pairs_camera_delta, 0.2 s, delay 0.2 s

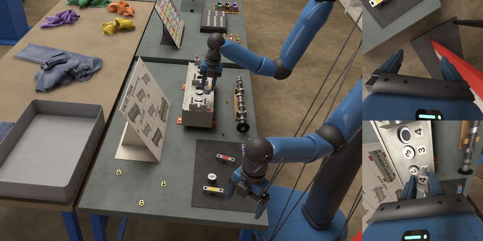R 121 -152 1570, -11 78 62, 99 14 0, 34. L 192 253 1048, -5 78 63, 74 45 -50, 94. Base. Camera 1057, 4 -78 -63

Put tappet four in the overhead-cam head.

R: position x=-26 y=-36 z=+85 rotation rx=+0.5 ry=+2.9 rz=-2.9 grip=-10 | L: position x=+0 y=+0 z=+0 | base forward=+0 left=+0 turn_left=+0.0
